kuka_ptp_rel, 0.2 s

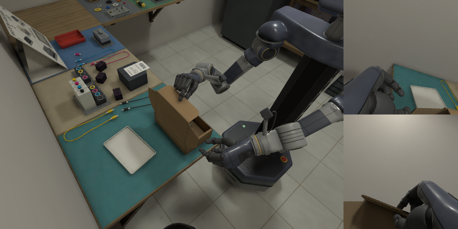R joints 36 37 -31 104 50 -31 -7, 623 -183 1019, 83 42 -37, 41 0 91, 0, tips 16 41 122, 16 65 126, 7 45 63, -10 43 56, -22 41 51. L joints -17 64 15 76 15 -78 45, 682 7 1006, 24 -83 -50, -96 -28 0, 11, tips 15 -28 124, 15 -65 126, 6 -44 74, -10 -40 66, -21 -39 59. Torso joints 397. Base. Camera 965 184 1562, -39 -49 -78, -79 61 1

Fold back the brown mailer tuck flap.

R: PTP_REL {A1 0.27, A2 -0.59, A3 0.09, A4 1.07, A5 -0.31, A6 -0.55, A7 0.27}
R: GRIP(5.2)
R: SET_thumb({thumb_x -1.4, thumb_y -9.9, thumb_z 2.0})
R: SET_index({index_x -1.2, index_y 3.8, index_z 0.0})
R: SET_middle({middle_x 0.0, middle_y -1.0, middle_z 5.1})
R: SET_ring({ring_x 0.2, ring_y -1.2, ring_z 3.2})
R: SET_little({little_x 0.1, little_y -2.0, little_z 2.0})
L: GRIP(11.2)
